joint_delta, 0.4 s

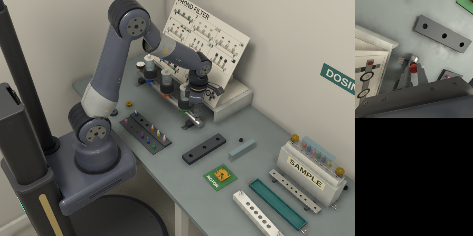R joints 9 32 98 0 49 41, 460 -62 885, 0 -1 -100, -76 -65 1, 18. Torso joints 472. Base. Camera -233 -850 1892, 43 57 -70, 79 -61 -1

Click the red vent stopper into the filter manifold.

R499508502500489501491 B500500500
